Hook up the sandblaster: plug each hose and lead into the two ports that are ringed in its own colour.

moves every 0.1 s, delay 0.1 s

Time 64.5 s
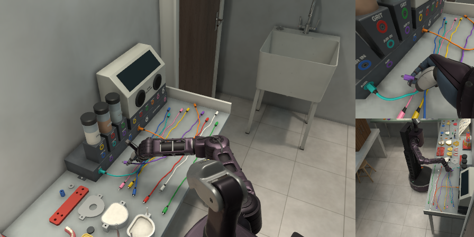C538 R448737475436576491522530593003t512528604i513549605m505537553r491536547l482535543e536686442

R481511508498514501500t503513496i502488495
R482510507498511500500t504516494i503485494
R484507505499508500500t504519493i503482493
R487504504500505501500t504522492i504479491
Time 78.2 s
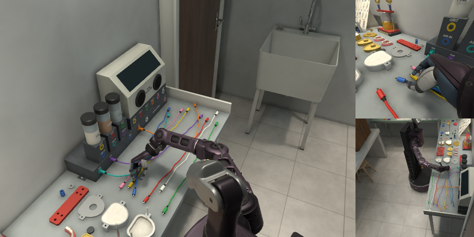C538 R460740455494580440401500510010t513524604i513555605m506537562r492534555l482533549e537694440

R499503497
R500500498
hold
hold
R498502494501500500500
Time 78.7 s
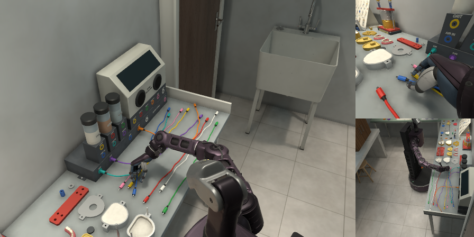C538 R460742454494580440401500510010t513524604i513555605m506537562r492534555l482533549e537695440

R496505489503499499500
R495509485505499499500
R494511483505499500500
R496513487503500500500
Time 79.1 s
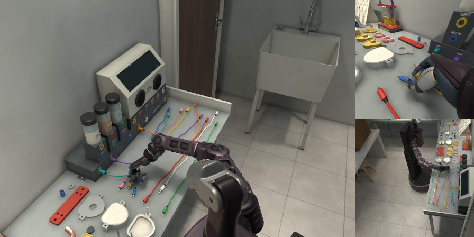C538 R459744451495582443400500509010t513524604i513555605m506537562r492534555l482533549e538695440

R498512493502500500500
R499510497
R500506499
R500502499
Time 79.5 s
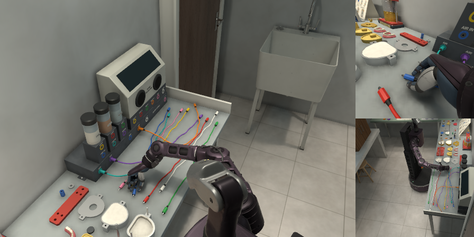C538 R457750447495584446400500509010t513524604i513555605m506537562r492534555l482533549e539698439

Rt500501500i500499500l500499501
Rt500509498i501491498m500500499r500500499l501500500
Rt501518495i502482494m500500497r500500497l500500498
R500501498t502524491i504477490l501500498
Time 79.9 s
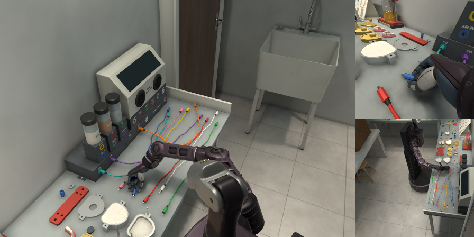C538 R457750448495584446400500509004t514527603i514551604m506537562r492534555l482533550e538698439

Rt502524489i504478489m500500497l501500498
Rm500500497r500500498l501500498
Rt502524489i505476488r500500498
Rm500500497r500500498l500500498
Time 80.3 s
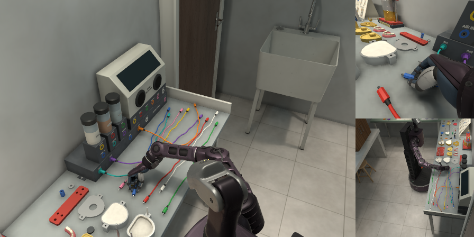C538 R457750447495584446400500509001t514530603i514550604m506537557r492534551l483533546e538698439

Rr500500498l500500498
hold
Rm500500498r500500498l500500498
R500500499
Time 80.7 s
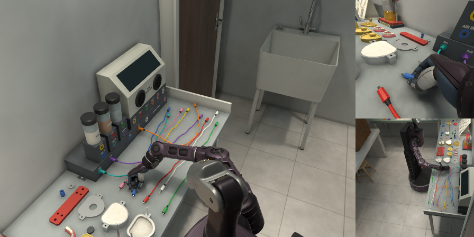C538 R457750447495584446400500509001t514530603i513550604m506537556r492534550l482533545e538698439

R500496500
R500490501m500501498r499501499l500501499
R500480502500501500500t501520492i504480491
R498473501500503499500t500511496i502488495e506484505
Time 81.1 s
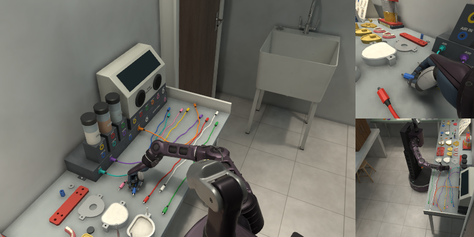C538 R457747448495584446400500509001t514530603i513550604m506538553r492534548l482534543e539697439

R494468497500508498500t500508497i502490497r500501499l500501500e508479507
R490464493499512497500t500509497
R487465489499515496500t500511496i502489496r500501499
R485467487499517495500t501514495i502486494r500501499
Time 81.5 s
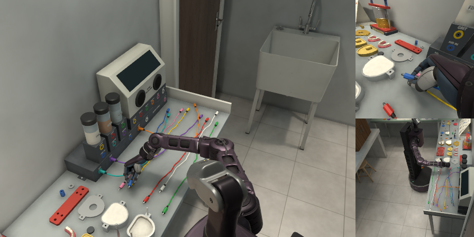C538 R454734447491584446403504522003t513529603i514550605m506538553r492535547l482535543e542689442

R485469486498517495500t502517494i503483493
R485471487497518496500t502519492i503481491r500501500
R485472488497518496500t502522491i503479490
R485471490497517496500t504524489i501476487
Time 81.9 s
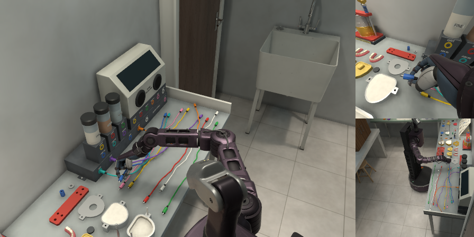C538 R447721442483583447412511546001t512530603i518549604m506538553r492536547l482535543e542680443

R484471491497517496500
R484472493496517496500t507525489
R485473495496518496500t507525488i504476488e486478498
R487475496496518496500
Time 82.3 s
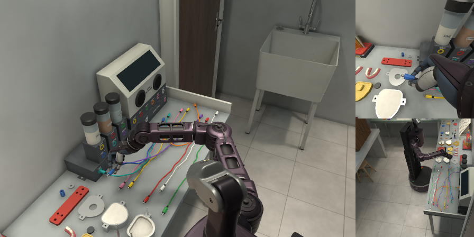C538 R440709439475582448427519566002t512529603i514549604m506538552r492536547l482535543e537672443

R490480499496517497500t505518493i503484493
R493485503496517497500t503510497i501490497
R496492506495518497500
R499497509495518498500
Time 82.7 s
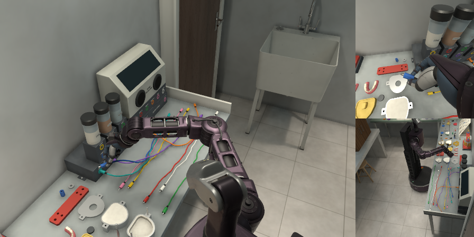C538 R436701440465580451448527581003t514529604i514550605m506538552r492536547l482535543e532665442

R502504513495517498500i501489496
R505509516495517498500
R508514519495517499500
R510517521495517499500
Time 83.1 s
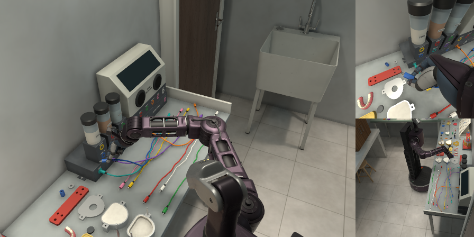C538 R437704447455577455471535589003t514529604i513550605m506538552r492536547l482535543e531665442

R511519521495517499500
R511520521495517499500e507504501
R510520521495517500500
R508518520495517501500
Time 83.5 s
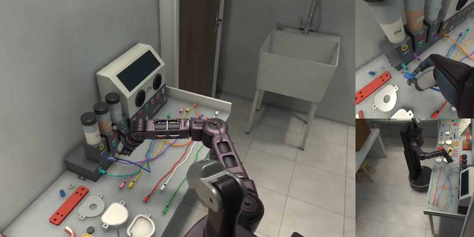C538 R441712457445574462495543590003t515529604i513550605m506538552r492536547l482535543e534668443

R506518519495517501500
R502518517495517501500
R496517515495517501500
R491516512495517501500t500511496
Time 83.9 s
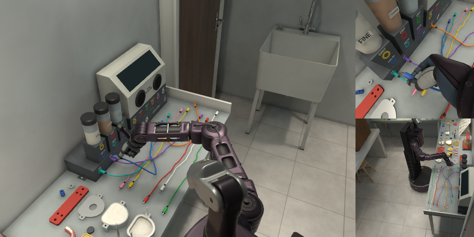C538 R443720466435571471516550585003t515529604i513550605m506538552r492536547l482535543e534671443

R487513509496516502500
R485511507496514502500
R484508506497511501500
R485506505498508501500
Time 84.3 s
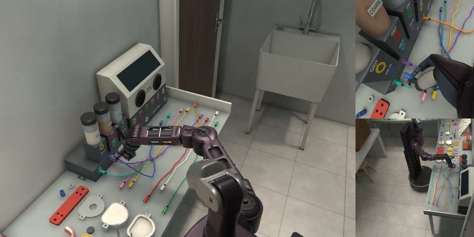C538 R437726470428567481533556576003t515529604i513550605m506538552r492536547l482535543e526675441

R489503503
R493501502
Rt499510497
hold
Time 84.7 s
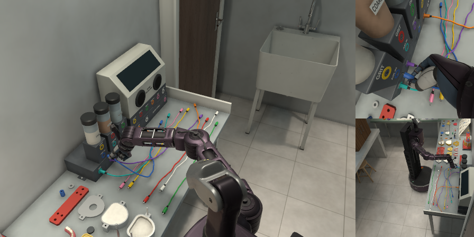C538 R432728472427567484536558573003t515529604i513550605m506538552r492536547l482535543e519677439

hold
hold
R498499499500499499500
R497500499499498498500
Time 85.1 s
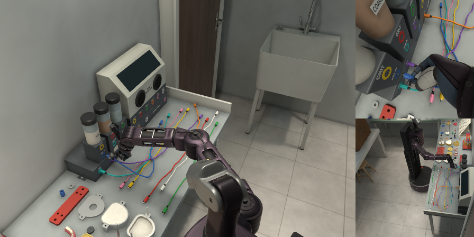C538 R432728472427567484536557573003t513529604i513550605m506538552r492536547l482535543e519677439

R496500498499496497500
R496500499499496497500
R497499499499496497500
R498499499499497498500
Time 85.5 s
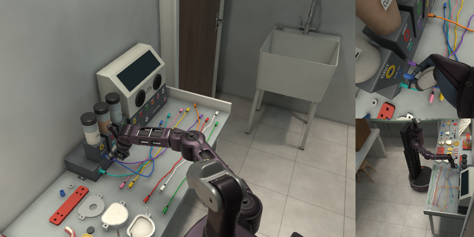C538 R431728472431569479535557574003t513529604i513550605m506538552r492536547l482535543e515677437

R497499499
R496499500
R496499501
R497499501
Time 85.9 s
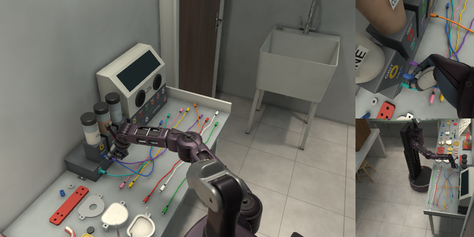C538 R429728473432570477534557574003t513529604i513550605m506538552r492536547l482535543e513677436

Rt502512496i502488496
R498498499t503515494i503485494
Rt503518493i503482492
Rt504520492i504479491
